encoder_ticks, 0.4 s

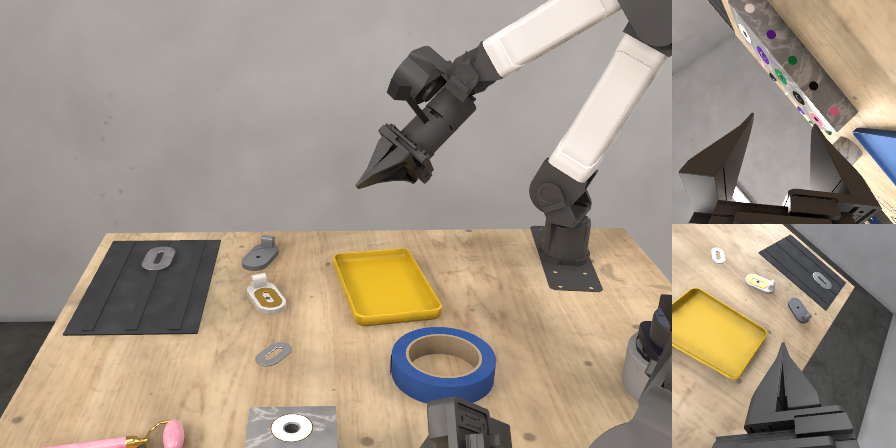R joints -28 -23 149 21 49 101, 350 -291 108, 66 38 -64, 72 -55 42, 0. L joints -49 -44 153 29 34 3, 276 334 118, 87 -25 -42, -9 76 -64, 75. Camera 296 692 504, 8 -90 -42, -100 -9 0
1729,1790,3743,2292,2610,3197,0,1489,1542,3788,2383,2440,2078,75

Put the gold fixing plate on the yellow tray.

1913,1846,3638,2357,2801,3178,0,1489,1542,3788,2383,2440,2078,75
